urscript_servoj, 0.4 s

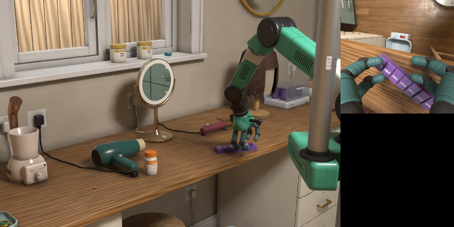R joints -35 58 89 -36 36 -78, 565 244 37, 23 -26 -94, -75 56 -34, 48, tips 18 -32 132, 18 32 131, -18 32 131, -18 -32 131. Torso joints 802. Camera -1181 486 642, 96 4 -26, 4 -100 0
servoj([-0.6026, 1.0144, 1.5559, -0.6218, 0.6222, -1.3661])
rq_move(157)
set_thumb([0.018, -0.032, 0.132])
set_index([0.018, 0.032, 0.131])
set_middle([-0.018, 0.032, 0.131])
set_ring([-0.018, -0.032, 0.131])
set_torso([0.802])

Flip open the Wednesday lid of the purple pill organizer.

servoj([-0.5950, 1.0781, 1.4877, -0.6217, 0.6221, -1.3731])
set_index([0.018, 0.033, 0.131])
set_middle([-0.018, 0.033, 0.131])
set_ring([-0.018, -0.033, 0.131])
